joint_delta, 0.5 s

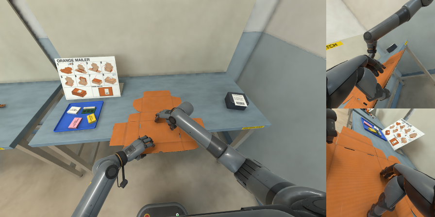R joints 23 24 -37 94 39 -58 -9, 573 -45 866, 3 2 -100, 63 77 4, 96, tips 17 -13 121, 29 106 123, 6 107 125, -18 107 121. L joints -28 19 -23 130 52 -38 -48, 397 53 896, 36 -42 -83, -53 64 -55, 49, tips 18 -12 124, 26 -77 125, 6 -77 124, -15 -77 121. Torso joints 741. Base. Camera 123 -6 1495, 68 -5 -73, -7 -100 0

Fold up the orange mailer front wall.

R507494493472510500492500t502503501i500499500m500506500r500500500 L629439513486345338668483t498490500i500500500m500499500r500500500 T499
